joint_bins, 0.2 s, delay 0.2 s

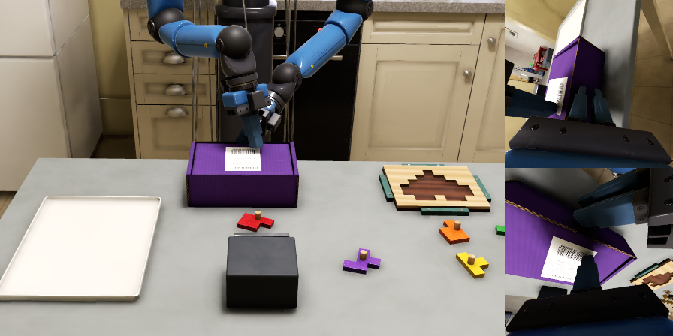R joints -34 0 104 2 -84 -6, 433 32 98, 27 22 -94, -64 76 0, 0. L joints -39 -26 101 -15 -15 126, 370 -3 55, 71 -50 -49, -57 0 -82, 14. Torso joints 782. Base. Camera 1677 26 737, -87 0 -49, -1 100 1

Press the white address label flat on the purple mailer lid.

149 143 109 135 131 107 0 127 128 128 125 128 132 39 128 128 128 128
